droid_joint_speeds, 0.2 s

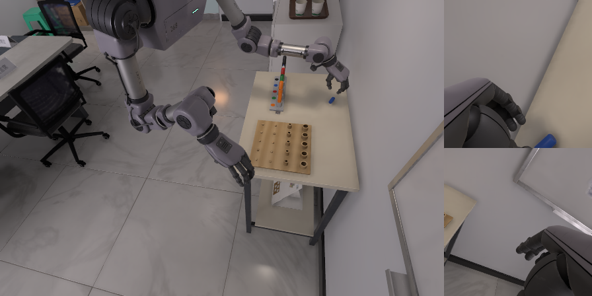R joints -11 4 136 2 -88 3, 380 -280 242, 0 0 -100, 100 0 0, 96, tips 15 -12 123, 26 105 124, 5 106 125, -16 106 122, -40 102 103. L joints 16 18 73 19 -52 -22, 561 430 85, 2 20 -98, -98 21 2, 29, tips 15 -25 125, 22 -69 126, 5 -69 126, -11 -40 66, -27 -38 59. Torso joints 553. Base. Camera 606 -638 849, -37 52 -77, 87 48 -10

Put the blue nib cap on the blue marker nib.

[0.01, -0.01, 0.00, -0.01, 0.00, -0.01, 0.00, 0.000, 0.000, 0.000, 0.000, 0.000, 0.000, 0.000, 0.000, 0.000, 0.000, 0.000, 0.000, 0.000, 0.000, 0.000, 0.04, -0.02, -0.21, 0.08, 0.20, -0.05, 0.70, 0.000, 0.000, 0.000, 0.000, 0.000, 0.000, 0.000, 0.000, 0.000, 0.000, 0.000, 0.000, 0.000, 0.000, 0.000, 0.000, 0.000, 0.000, 0.00]
